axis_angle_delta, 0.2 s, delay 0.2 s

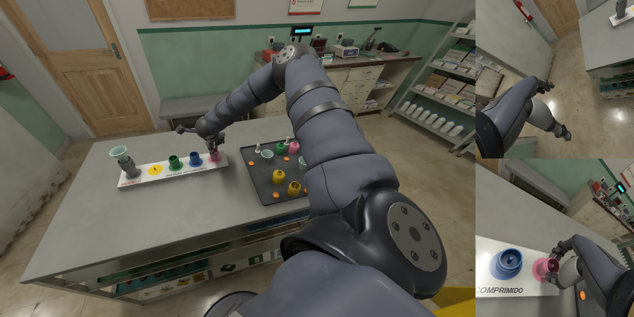R 618 -339 81, 1 0 -100, 71 -71 1, 30, tips 14 22 124, 24 66 125, 6 68 125, -10 43 56, -21 42 51. L 349 506 296, 0 0 -100, -100 0 0, 96, tips 15 12 123, 21 -106 124, 4 -106 125, -13 -107 122, -28 -104 102. Base. Head -41 45. Camera 111 -52 592, 54 -46 -70, -65 -76 0

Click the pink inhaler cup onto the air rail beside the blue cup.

right position: -0.2 -0.2 -0.9; rotation: 0.43 0.86 -0.27 0.6; gripper: 1.6; thumb: 0.1 1.0 -0.2; index: -0.1 -0.5 -0.1; middle: 0.0 -0.5 -0.1; ring: 0.0 0.0 0.0; little: 0.0 -0.1 0.0
left position: 0.1 -0.1 0.0
base: 0.0 0.0 0.0
